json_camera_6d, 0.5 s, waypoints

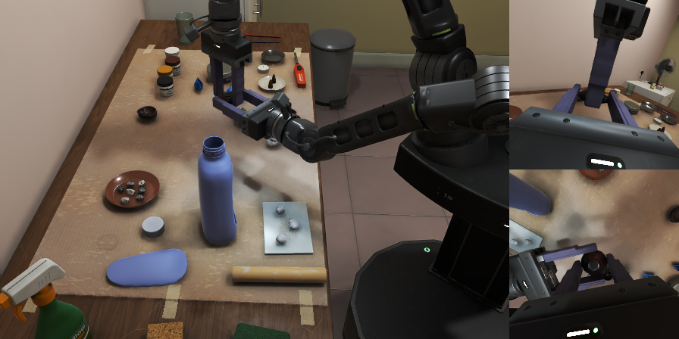R -61 -172 1113, 0 76 65, -72 -45 52, 52. L -60 -167 1120, -72 -45 52, 69 -47 55, 57. Camera 781, 0 -76 -65
{"right": {"position": [-0.061, -0.172, 1.113], "rotation": [-0.692, 0.470, -0.548, -0.722, -0.452, 0.524], "gripper": 0.052}, "left": {"position": [-0.060, -0.167, 1.120], "rotation": [-0.001, -0.756, -0.655, 0.690, -0.474, 0.547], "gripper": 0.057}}

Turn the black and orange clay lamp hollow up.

{"right": {"position": [-0.061, -0.173, 1.111], "rotation": [-0.692, 0.468, -0.550, -0.722, -0.453, 0.523], "gripper": 0.069}, "left": {"position": [-0.060, -0.167, 1.120], "rotation": [-0.003, -0.756, -0.654, 0.690, -0.475, 0.546], "gripper": 0.051}}
